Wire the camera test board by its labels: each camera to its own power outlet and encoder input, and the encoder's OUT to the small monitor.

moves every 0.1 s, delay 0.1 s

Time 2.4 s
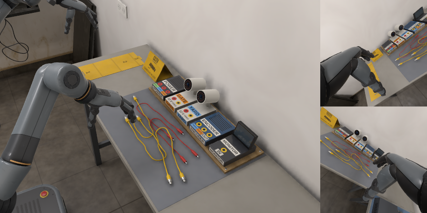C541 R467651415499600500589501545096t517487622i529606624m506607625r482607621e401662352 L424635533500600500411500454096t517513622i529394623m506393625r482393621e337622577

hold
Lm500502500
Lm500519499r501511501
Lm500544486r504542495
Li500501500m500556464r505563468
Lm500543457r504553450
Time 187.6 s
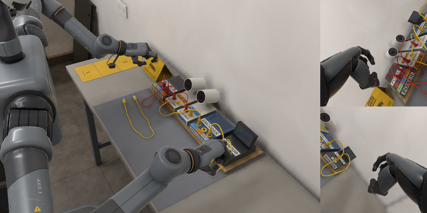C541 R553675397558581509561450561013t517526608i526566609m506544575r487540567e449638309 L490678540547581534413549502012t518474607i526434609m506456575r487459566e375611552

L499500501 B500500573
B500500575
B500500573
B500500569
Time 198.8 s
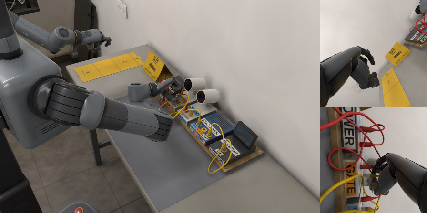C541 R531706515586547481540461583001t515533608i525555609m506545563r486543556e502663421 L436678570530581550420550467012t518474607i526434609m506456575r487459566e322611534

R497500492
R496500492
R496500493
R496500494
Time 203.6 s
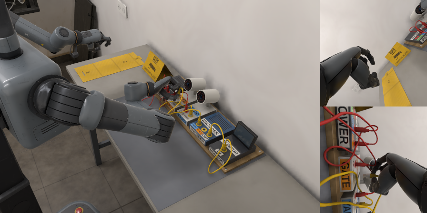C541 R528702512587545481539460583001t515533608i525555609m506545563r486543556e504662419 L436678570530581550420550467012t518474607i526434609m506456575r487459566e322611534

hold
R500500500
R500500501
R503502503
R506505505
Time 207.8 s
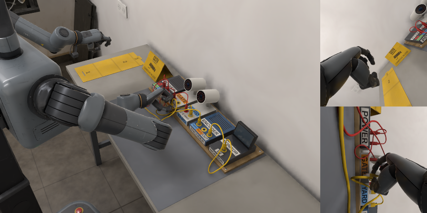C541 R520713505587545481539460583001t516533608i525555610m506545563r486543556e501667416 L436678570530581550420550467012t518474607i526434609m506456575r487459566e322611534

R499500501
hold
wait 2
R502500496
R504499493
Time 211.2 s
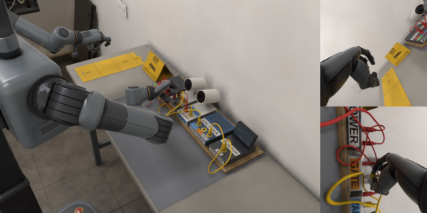C541 R528708512587545481539460583000t514533608i525554609m506545563r486543556e502664419 L436678570530581550420550467012t518474607i526434609m506456575r487459566e322611534

R501499500501500502500
R501497500502500504500
R502497501504499507500
R502499501506498509500t505513495i499489493
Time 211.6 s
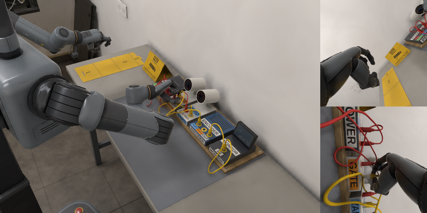C541 R528707512585549483540460582000t514533608i525554609m506545563r486543556e503664418 L436678570530581550420550467012t518474607i526434609m506456575r487459566e322611534

R502502500t504509497i499492496
R503504499502500503500
R503503500
R504502500500500500500i499492495
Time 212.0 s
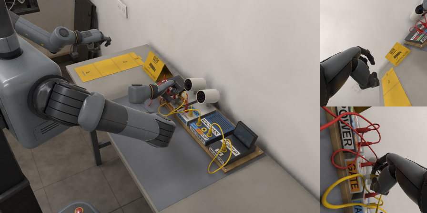C541 R530708512581557487542459581001t514533608i525554610m506545563r486543556e504664415 L436678570530581550420550467012t518474607i526434609m506456575r487459566e322611534

R504502500
hold
R500502500499500498500
R497502500498501495500
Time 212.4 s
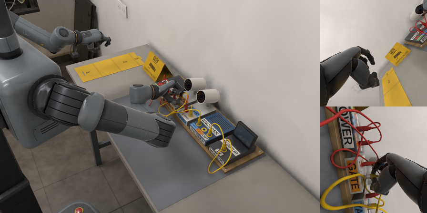C541 R530709512581557487542459581001t514533608i525554610m506545563r486543556e504663415 L436678570530581550420550467012t518474607i526434609m506456575r487459566e322611534

R496503500497501494500t504510496i499491495
R495503500497501494500t504512495i499489493
R495503500498501494500t505513494i499488492
R495503500498501495500t505515493i499486491
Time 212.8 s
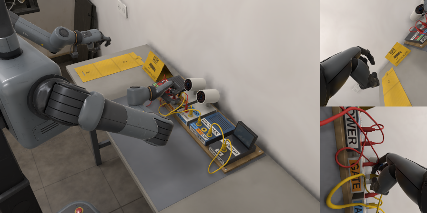C541 R529709512585550484540458582000t514533608i525555610m506545563r486543556e502665418 L436678570530581550420550467012t518474607i526434609m506456575r487459566e322611534

R496504500498501497500t505516492i499485490
Rt506517491i499484489
hold
hold
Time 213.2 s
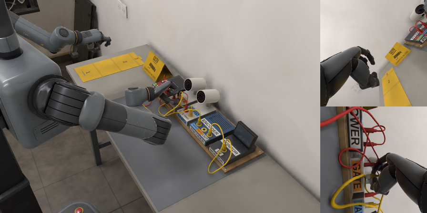C541 R528709513587545482539457581000t514534608i525555610m506545563r486543556e501666420 L436678570530581550420550467012t518474607i526434609m506456575r487459566e322611534

R498503499t507523487i498479484r500500501
Rt507525485i498477482
R497504498t508525484i498477481
R496505498i498476481
R497506497
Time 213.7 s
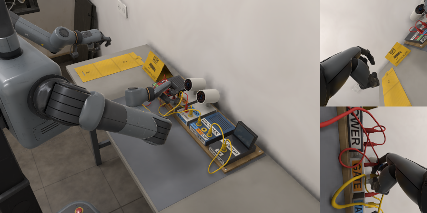C541 R528709512587545482539457581000t513535608i525555610m506545563r486543557e501666420 L436678570530581550420549467012t518474607i526434609m506456575r487459566e322611534

R497508496499499500500
R498510496e501500500
R498512496
R499512495
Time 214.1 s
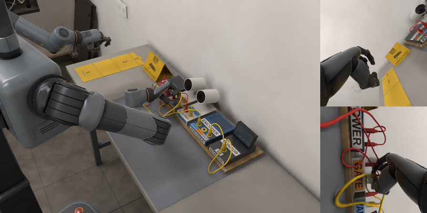C541 R528710512588545483538456581000t512536607i525556610m506545563r486543557e501666420 L436678570530581550420550467012t518474607i526434609m506456575r487459566e322611534

R499514494
R499514494
R499515494 L502500500
hold
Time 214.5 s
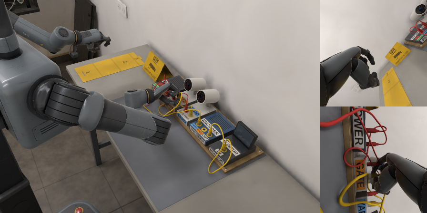C541 R528710512588544483538455581000t511537606i525556610m506545563r486543557e501666420 L435678570530581550420550467012t518474607i526434609m506456575r487459566e322611534

Rt510522487i498474480
hold
R500513494
hold
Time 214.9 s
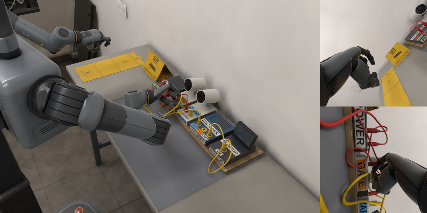C541 R528711512588545483538455581000t511538606i525557611m506545563r486543557e501666420 L436678570530581550420550467012t518474607i526434609m506456575r487459566e322611534

hold
R500507496
R500503497
R500501498
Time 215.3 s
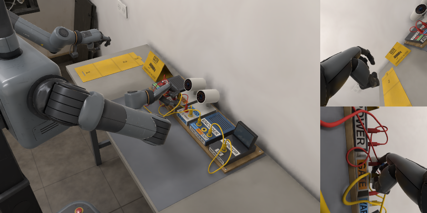C541 R528711512588545483538456581000t511538607i525557611m506545563r486543557e501666419 L436678570530581550420550467012t518474607i526434609m506456575r487459566e322611534

R500500498t510522486
R500500499t509515491i499481486m500499503r500499502 L499499499
Rt506501499i500497495m500500506r500497506
R499501498t505491501i501509498m500498509r500499507
